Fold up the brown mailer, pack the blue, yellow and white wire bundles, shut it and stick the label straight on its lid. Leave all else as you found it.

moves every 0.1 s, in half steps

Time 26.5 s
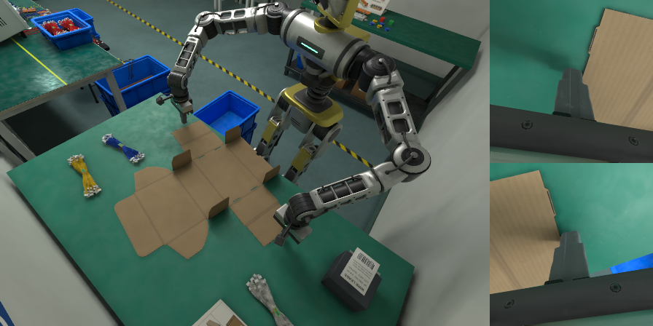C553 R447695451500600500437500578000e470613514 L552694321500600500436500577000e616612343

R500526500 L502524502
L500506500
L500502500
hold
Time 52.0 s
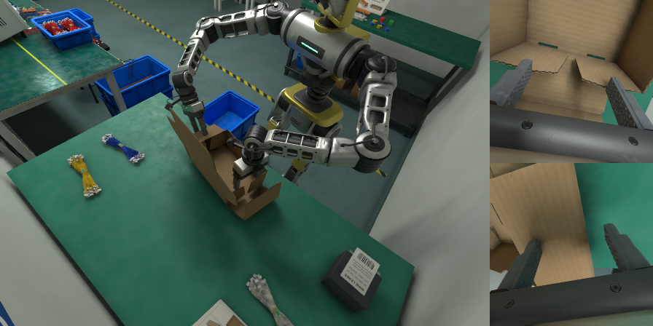C553 R471680421531587461445550567075e470617511 L519674361499600499578502563089e588607345

R515494479502500500500
R515492479504500502500e495492480
R519486473508500506500e491482472
R524480467510500509500e492484462
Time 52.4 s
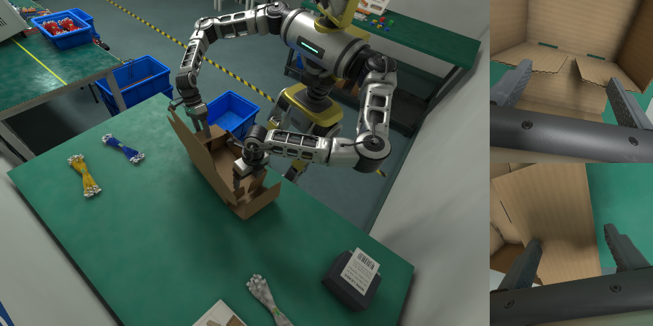C553 R475677416529588464444547569075e469615506 L519674361499600499578502563089e588607345

R526482463517500513500
R528488461523500517500
R528494463525500519500
R524502467525500519500
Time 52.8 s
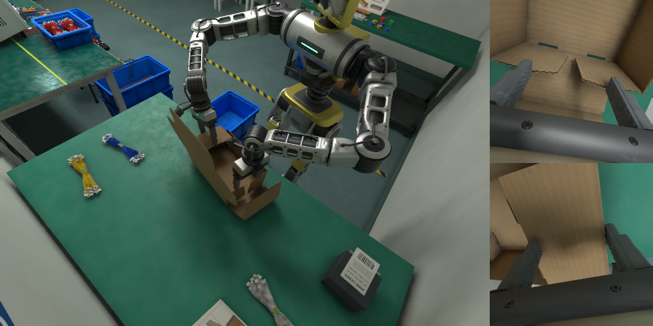C553 R481675409518596478440528575076e468612492 L519674361499600499578502563089e588607345

R519510475523500519500
R513512483521500519500
R507510490513500511500
hold
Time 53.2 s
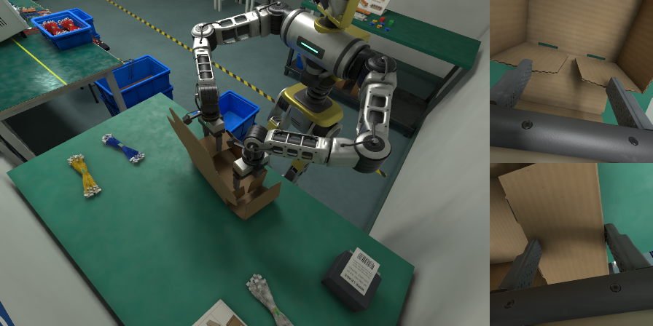C553 R485676405505600493438509578076e471610479 L519674361498600499578502563089e588607345

hold
hold
hold
hold
R498502496
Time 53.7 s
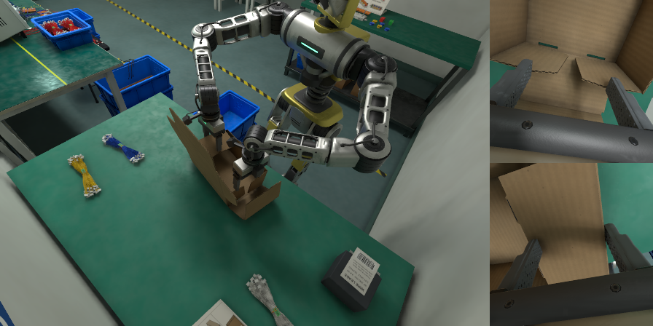C553 R484676405505600493438509578076e471610479 L519674361499600499578502563089e588607345

R498504496
hold
hold
hold
R496516500508500506497
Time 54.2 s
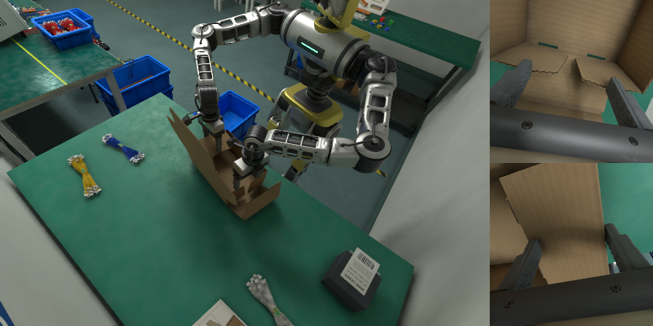C553 R484676405505600493438509578076e471610479 L519674361499600499578502563089e588607345

R494528504515500511485
R492534506512500509500
R491538510504500502485
R489540513
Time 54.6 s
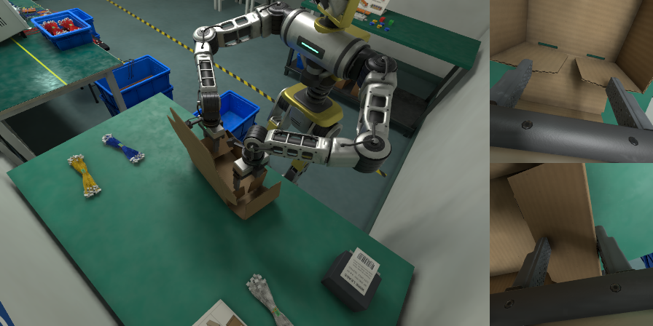C553 R482682407499600501438499578048e472612476 L519674361499600499578501563089e588607345

R493538510500498498490
R489540515500500500483e500512508 L502520498
R485544519502500500490
R483550523504500500490
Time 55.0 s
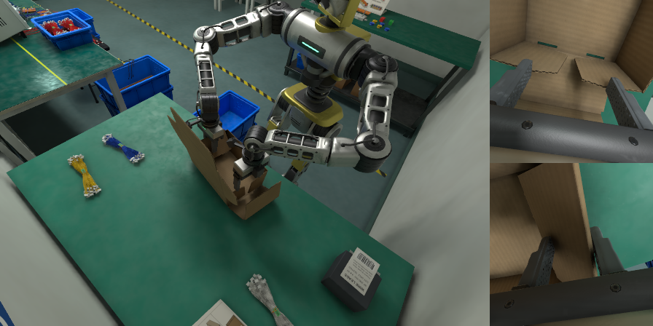C553 R482684407500600497437502578044e472612478 L519674361499600500577501563089e588607345

R481556527506500500490
R481560527508502502490
R481564525
R481568525514502507490
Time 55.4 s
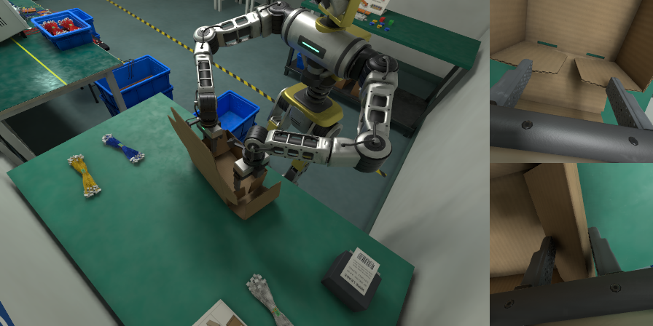C553 R482686407503600494437506577040e472613480 L519674361499600500577501563089e588607345

R481572525514502507460
R483578525
R483582525514500507490
R483584527514500507490
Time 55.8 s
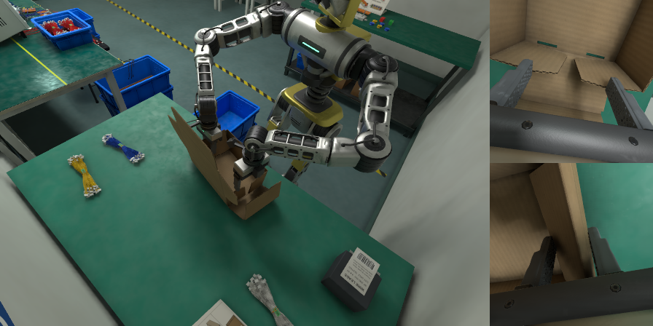C553 R481689407503600494437506577041e472615479 L519674361499600500577501563088e588607345

R482578529514502507490
R484568529512500507490
R484566529512500505490
R484562529514500505490
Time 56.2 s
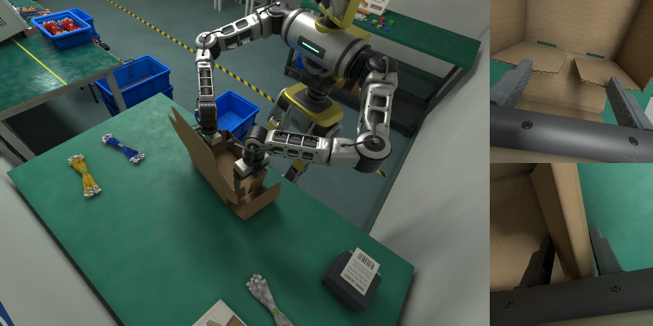C553 R481694407502600494437506577043e473618478 L520674361499600500578501563090e588607345

R482556531514502507490
R482554531514502507490
R482554531514502505490
hold
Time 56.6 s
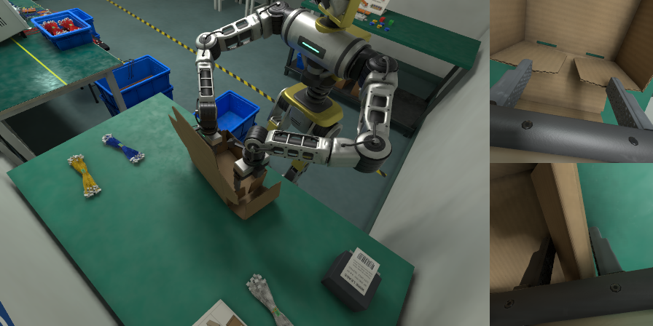C553 R481694407502600495437505577041e474618478 L520674361499600500578501563089e588607345

hold
hold
R484552529512502503490
hold
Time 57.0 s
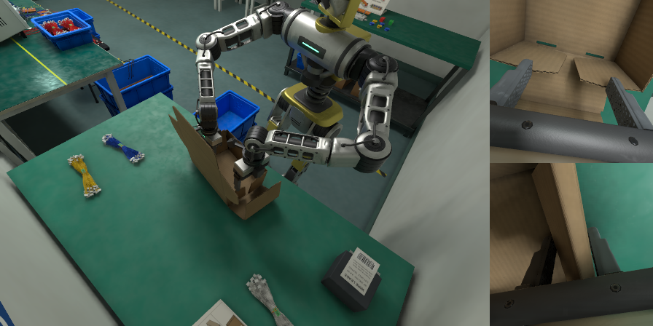C553 R481695407501600496437504577039e474618477 L520674361499600500578501563088e588607345

R485552527510502503490
R485552527508502502490
R487550527508502500490
hold
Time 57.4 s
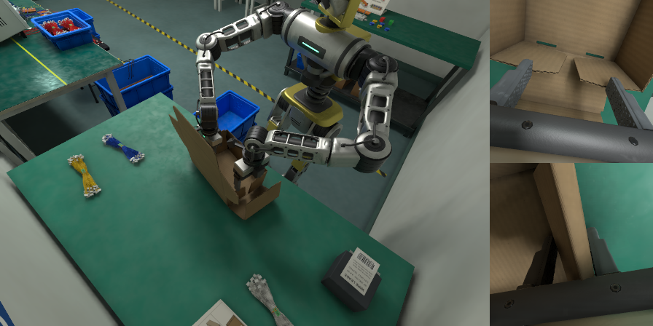C553 R481695407500600497437502577036e474618477 L520674361499600500578501563088e588607345

hold
R487538525
R487522525506502498490
R487512525
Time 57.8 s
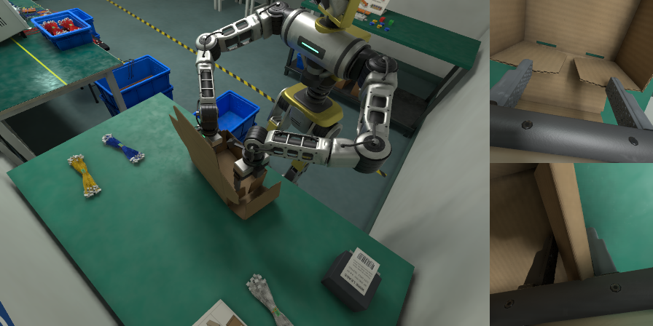C553 R481695408499600499437500578035e474618477 L520674361499600500578500563088e588607345

R489506521
R489506517502500500490
R491506512502498502490
R491514510502498502490e498496502
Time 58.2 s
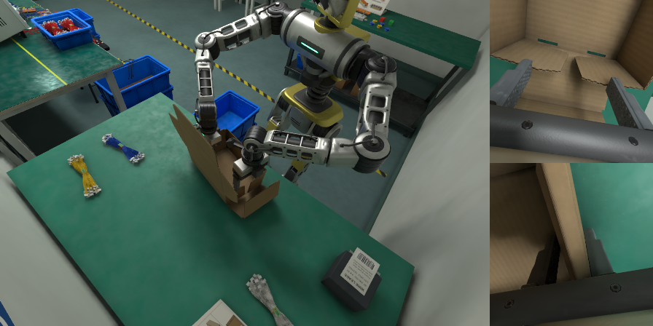C553 R480695410501600499437501578030e473617478 L519674361500600500578500563089e588607345

R492524508502500502490
R494536508502500502490
R494550508502500500490
R494556506502498500490
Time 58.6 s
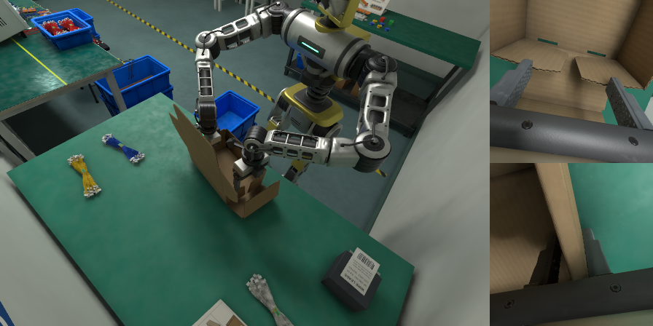C553 R480695410500600499438501578027e473617478 L519674361499600500577501563088e588608345

R494558506502498500490
R496560506
R496558506
R496506496500500498500 L494506496
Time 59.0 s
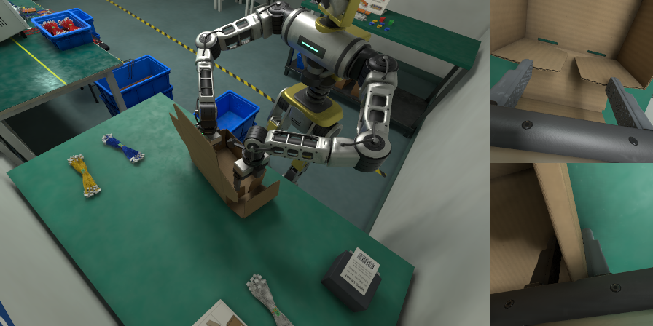C553 R480695410499600499438500578026e473617478 L519674361499600500577501563088e588608345

hold
hold
R500508498500500500490
R500508498500500500490
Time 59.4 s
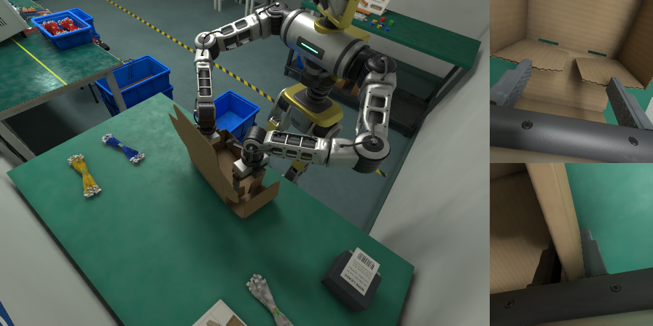C553 R479695410500600500438500578022e473617478 L519674361500600500577500563090e588608345

R500508498500500500490
R502508496500500500490
hold
hold
